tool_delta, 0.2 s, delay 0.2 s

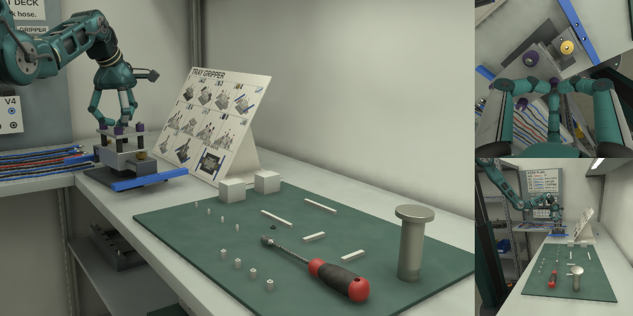R -288 213 1102, 0 100 0, -44 0 -90, 13, tips 0 -15 136, 13 7 136, -12 7 136. Base. Camera 361, 0 26 97, 100 0 0

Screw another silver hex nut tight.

R500500501500500501489t500508501i496498500m504498500 B500500500
